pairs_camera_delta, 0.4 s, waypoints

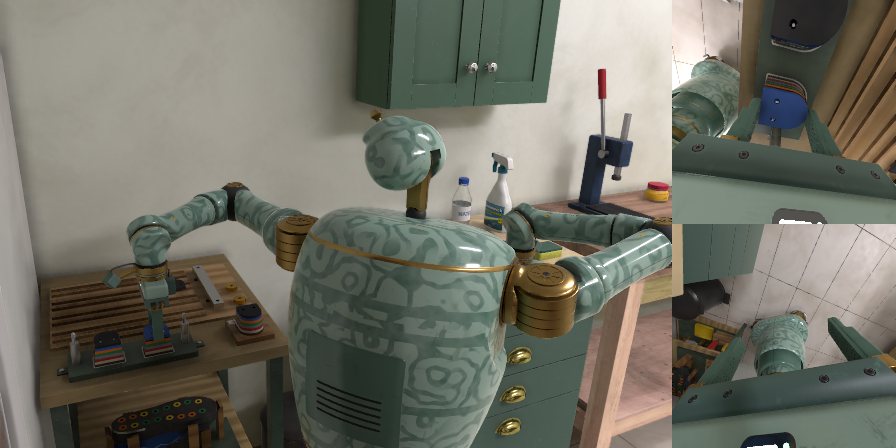R 413 195 1382, -2 94 33, 87 18 -46, 110. L -391 224 1274, -3 95 32, -42 -30 85, 58. Base. Camera 1564, 2 -94 -33

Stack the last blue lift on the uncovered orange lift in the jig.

R: position x=+0 y=+0 z=+0 | L: position x=+0 y=+2 z=+1 grip=-4 | base forward=+0 left=+0 turn_left=+0.0
